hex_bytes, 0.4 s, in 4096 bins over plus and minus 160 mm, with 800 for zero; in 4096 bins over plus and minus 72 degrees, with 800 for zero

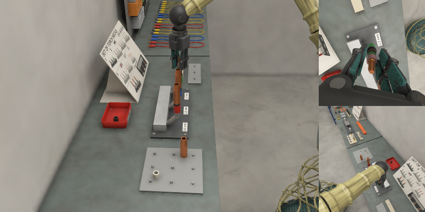R 62 693 1309, 0 100 0, 77 0 -64, 29. Base. Camera 879, -3 58 82, 100 5 0

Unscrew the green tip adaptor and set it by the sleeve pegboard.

7FB8047FA7FF7FF74EFDA800800800
